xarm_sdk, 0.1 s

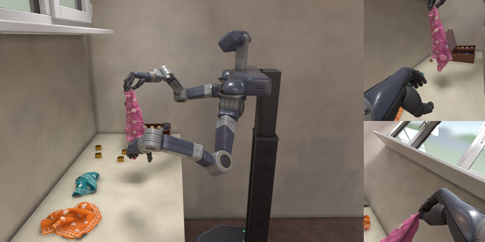R 589 152 1287, 55 47 -69, 52 46 72, 0, tips 14 40 125, 22 50 126, 6 51 126, -13 47 122, -28 49 109. L 457 398 1047, -4 -51 -86, -84 48 -25, 50, tips 15 -14 124, 21 -79 125, 4 -79 125, -12 -80 121, -28 -82 109. Base. Camera 164 1476 1542, 11 -95 -29, -99 -12 0
right.set_servo_cartesian([589.1, 151.8, 1287.4, 134.0, 0.2, 130.9])
right.set_gripper_position(0)
right.move_thumb(13.7, 40.3, 125.2)
right.move_index(21.6, 50.4, 125.7)
right.move_middle(6.1, 51.1, 126.1)
right.move_ring(-12.7, 46.7, 121.6)
right.move_little(-27.6, 48.8, 109.1)
left.set_servo_cartesian([457.0, 398.0, 1046.6, -164.0, -26.7, -126.8])
left.set_gripper_position(445)
left.move_thumb(14.8, -14.0, 124.0)
left.move_index(21.1, -79.3, 125.2)
left.move_middle(4.1, -79.3, 125.0)
left.move_ring(-12.3, -80.0, 121.4)
left.move_little(-27.6, -82.0, 109.0)
base.move(0.0, 0.0, 0.0)

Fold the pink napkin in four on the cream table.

right.set_servo_cartesian([592.5, 149.7, 1287.4, 134.1, 0.2, 137.0])
right.move_thumb(20.4, 83.3, 100.4)
right.move_index(18.3, 26.2, 112.8)
right.move_middle(4.8, 38.4, 119.2)
right.move_ring(-12.6, 46.4, 121.5)
right.move_little(-27.5, 49.4, 109.1)
left.set_servo_cartesian([462.6, 391.7, 1048.8, -164.4, -28.1, -125.5])
left.set_gripper_position(447)
left.move_thumb(14.8, -13.9, 124.0)
left.move_middle(4.1, -79.8, 125.0)
left.move_ring(-12.0, -79.7, 121.1)
left.move_little(-27.5, -82.2, 109.0)
base.move(0.2, -0.2, 0.0)
